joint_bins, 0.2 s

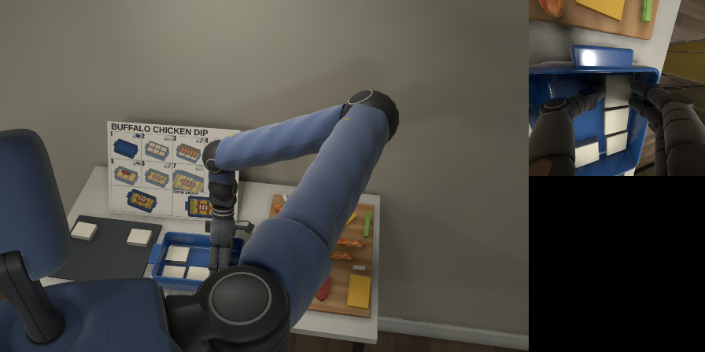R joints 89 47 -121 103 -64 12 -12, 607 -297 42, -32 14 -94, -86 39 35, 41, tips 0 -32 177, 15 31 178, -15 31 178. Torso joints 879. Camera -334 -163 1332, 69 -19 -70, -28 -96 -2

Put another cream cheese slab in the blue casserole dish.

133 130 131 132 123 130 130 68 128 128 128 128 128 128 128 128 128 128
